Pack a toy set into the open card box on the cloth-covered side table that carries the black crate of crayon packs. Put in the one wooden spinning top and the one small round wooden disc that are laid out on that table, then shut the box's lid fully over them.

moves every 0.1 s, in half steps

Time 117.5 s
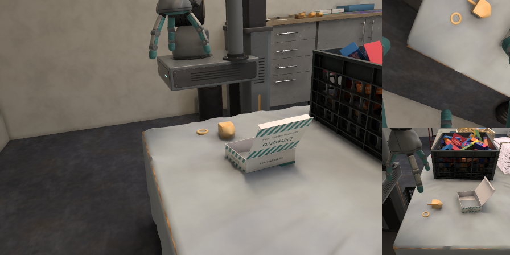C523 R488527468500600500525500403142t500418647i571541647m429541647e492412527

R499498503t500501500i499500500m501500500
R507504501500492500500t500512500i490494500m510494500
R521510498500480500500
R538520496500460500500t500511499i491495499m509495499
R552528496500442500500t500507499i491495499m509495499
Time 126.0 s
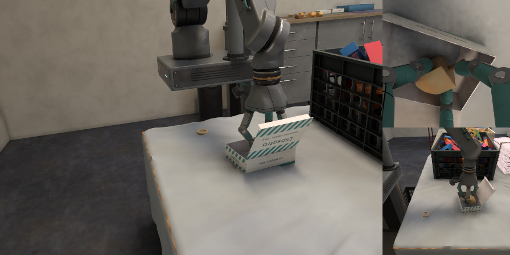C523 R539581425500600500598500518036t500472646i518510645m475515647e522462479

Ri501501500
Rt500502499m502497499
Rt500501500i499500500m500501500
Rt500498500i501501500m498501500
Rt500496500i503502500m496502500
Rm497501500
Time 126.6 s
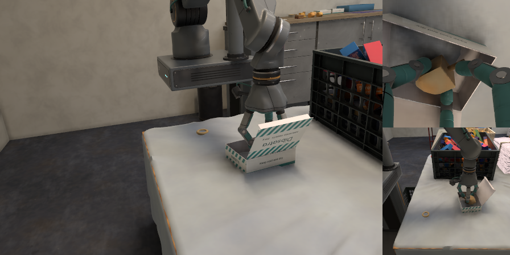C523 R539581425500600500598500518040t500469647i519511645m473516647e522462479

Rt500498500i504502500
Ri505503501
Rt500501500i505503502
R498486501i505502502m501499500
R498464501
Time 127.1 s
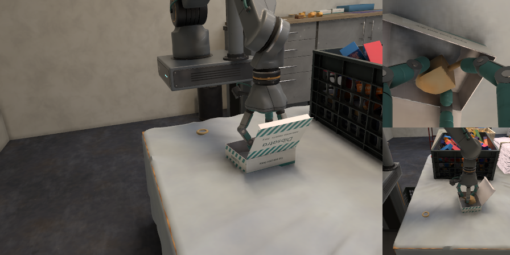C523 R539581425500600500598500518047t500468647i525515646m472517647e522462479

R488440513
R473420534501504502500i501501500
R447426563501506502500
R423450591501510502500
R405476613502512499500
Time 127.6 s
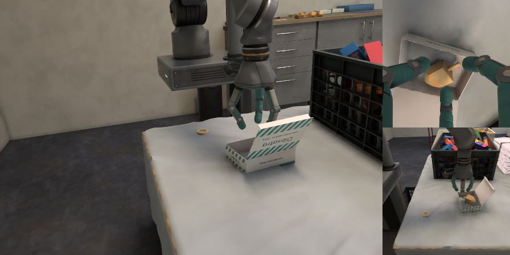C523 R532568433500600500599500515047t500468647i528516647m473516647e517448486

R397492624502512499500
R394496626502512499500
R395498625501512502500
R403500619501512502500
R413504607501510502500
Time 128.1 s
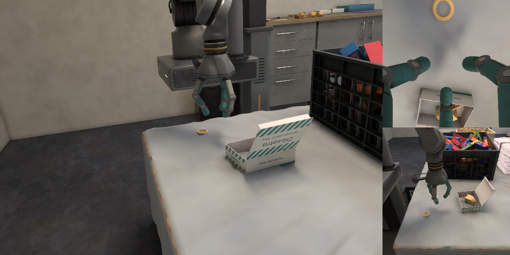C523 R511567459500600500600500506047t500468647i528516647m473516647e505434495

R431514585503508501500
R451524558
R473524534
R487516518500502500500
hold
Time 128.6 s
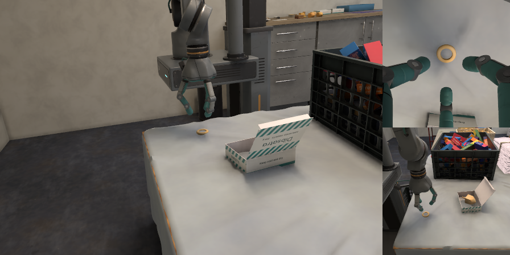C523 R502571471500600501600500503047t500468647i528516647m473516647e500433496

hold
hold
hold
R500522500
R499544498
R499564498
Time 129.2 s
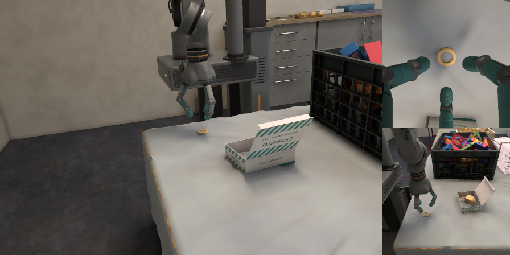C523 R501574471500600501600500502047t500468647i528516647m473516647e500436493

R499570498
R498562501
R499548503
R499528503
hold
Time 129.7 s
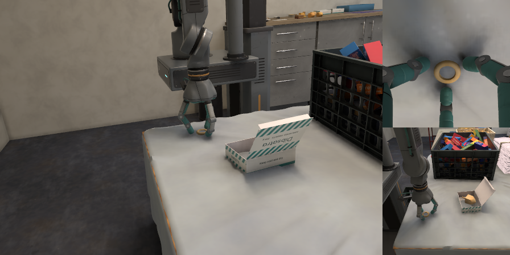C523 R501585471500600501600500502047t500468647i528516647m473516647e500446485

hold
hold
Rt500505500i496498500m504498500
Ri493496500
Rt500505500i496498500
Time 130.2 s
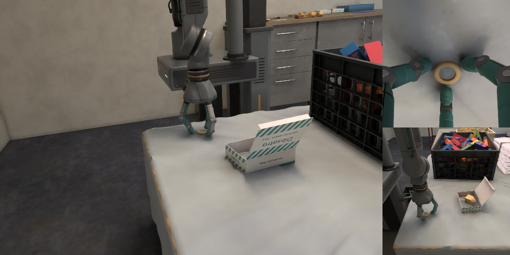C523 R501586470500600500600500502042t500472647i526515647m474515647e500446485

Rt500505500i496498500m504497500
Rt500505500i496498500m504498500
Rm504498500
Rt500501500i499499500m501500500
Rt500505498i494497498m506497498
Rt500509496i489494495m511494495
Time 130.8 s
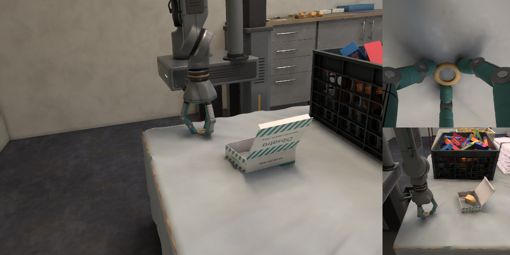C523 R501586471500600500600500502033t500477647i522513647m478513647e500446485

Rt500511495i486492493m514492493
R498498501i487492494m513492494
R498476501
R502450499498500501500
R511414486498504505500
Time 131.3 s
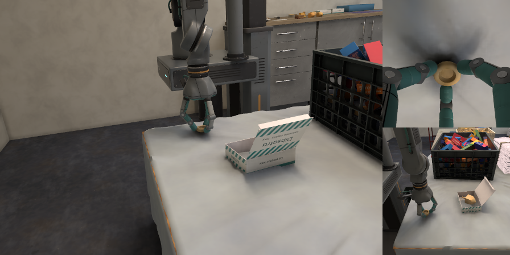C523 R501583470500600500600500502030t500478646i521512646m479512646e500443487

R521394467497510508500
R538400434497514513500
R555424405497518515500
R568456382496520518500
R575478370497522520500
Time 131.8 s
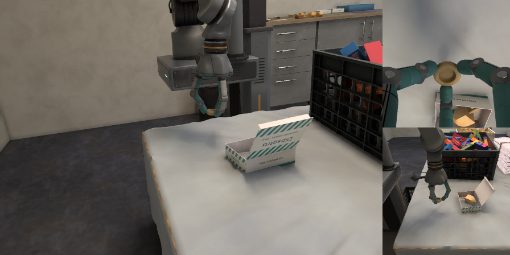C523 R511566453490599499599510491030t500478646i521512646m479512646e508435495

R578492366496522518500
R575498370497520517500
R568504382497518515500
R557510401497514513500
R542518429497510508500
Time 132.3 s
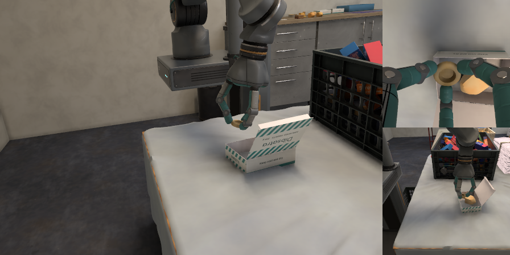C523 R525567428478598500595522478030t500478646i521512646m479512646e520451485

R526524453
R512520476
R504512491498502501500
hold
hold
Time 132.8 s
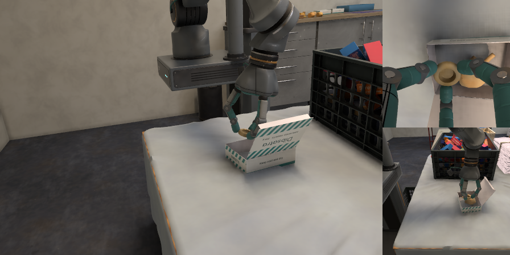C523 R527570424476597500594523476030t500478646i521512646m479512646e523458482

hold
R498520501499500498500
R497542499
R497562499
R498568501
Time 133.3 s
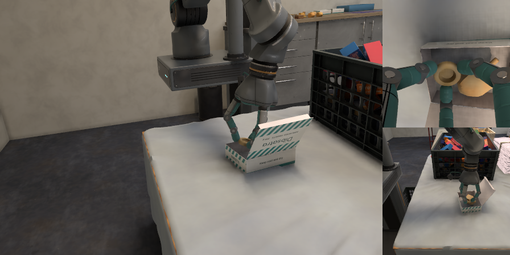C523 R527577424477597500594522476030t500478646i521512646m479512646e523462480

R498560501
R499546503m513494495
R498526501
R498512501
hold
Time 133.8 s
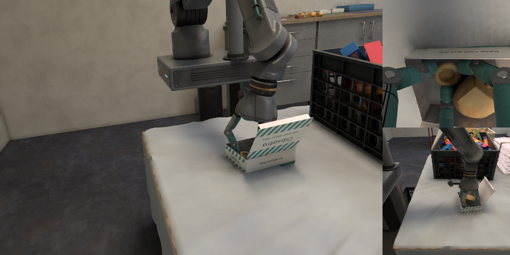C523 R527585424477597500594522476030t500478646i521512646m479513646e524468477

hold
hold
Rt500507497i491494496m509495496
Rt500502499i497498499m503498499
Rt500499500i501501500m499501500
Rt500497500i503502500m497502500
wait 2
R499496503m501500500
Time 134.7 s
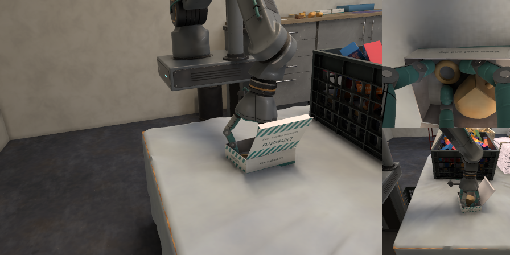C523 R527585424477597500594522476037t500475646i523513646m476514646e524468477

R499480503
R498460501t500499500m501499500
R498428501501498497500t500498500m499500500
R500402500501498493500t500497501
R507384496503494483500i501500501m498500501
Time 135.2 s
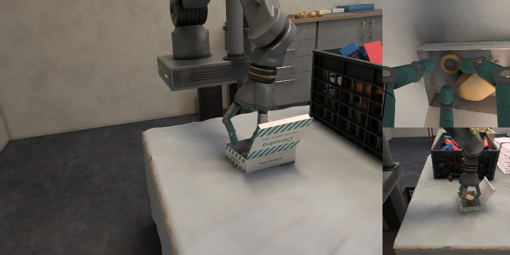C523 R527575424478598499595521476038t500473646i524514646m477514646e522461480

R516380492503490474500
R527392486502486470500
R532408484502488470500
R530432485502490477500
R525450487501494484500
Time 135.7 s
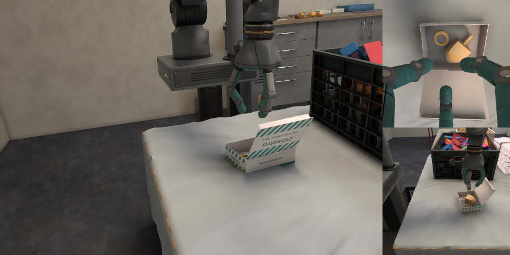C523 R533555421497600500599503484041t500472647i525514647m475514647e517449485

R515470495
hold
hold
hold
hold
R507496478t500490500i508505500m492505500
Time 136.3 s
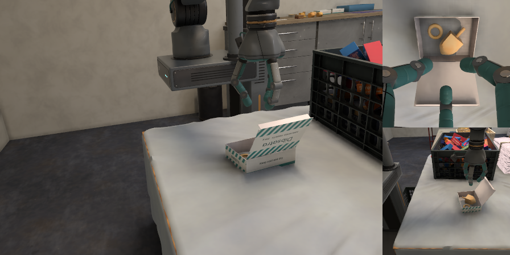C523 R535551420500600500599500485041t500472647i525514647m475514647e517448486

R517496458
R525500435
R530504426500498500500
R528514432
R525526443
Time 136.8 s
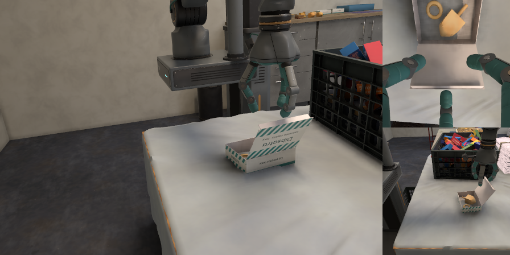C523 R540552408500600500599500486059t500462647i533519647m467519647e519461479

R513540469
R504548494
R490536521
R482518543
R474494556
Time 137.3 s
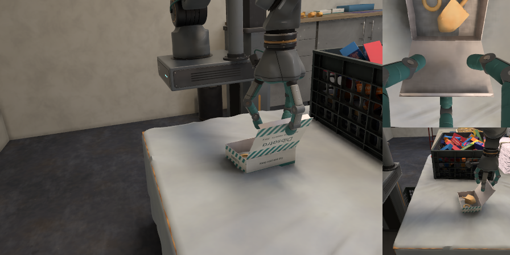C523 R540560406500600500599500486060t500462647i533519647m467519647e520467477

R473482565
R468480574
R465486585
R461502592
R460520594
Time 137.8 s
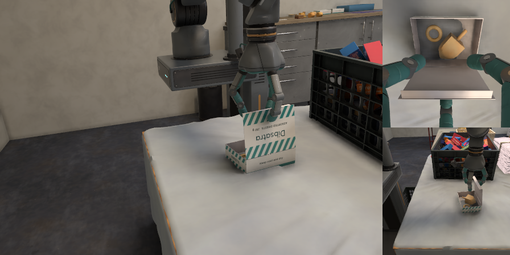C523 R535558420500600500599500486060t500462647i533519647m467519647e517450485

R461540587
R467552577
R474558560
R482556545
R488552529
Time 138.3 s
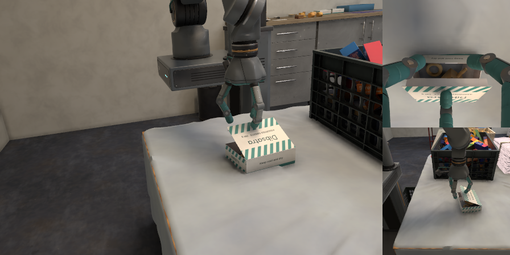C523 R528568437500600500599500486060t500462647i533519647m467519647e515446487

R492546520
R493538513
R496530509
hold
hold
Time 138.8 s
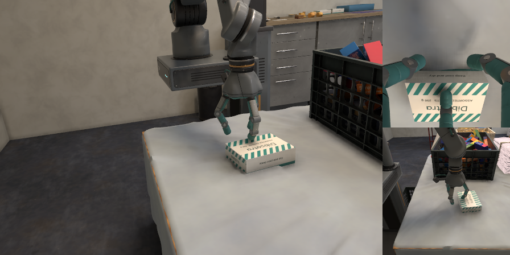C523 R527576439500600500599500486060t500462647i533519647m467519647e515450485

R499502503
hold
hold
R499476503t500489500i510506500m489507500
R499450503t500482500i516509500m481512500
R498412505m484510500
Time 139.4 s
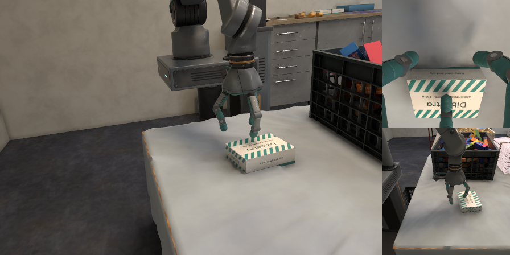C523 R527573439500600500599500486077t500453647i540523647m459524647e515448486

R496386511m492505499
R494376519
R491382527m501499500
R490404530
R491426527
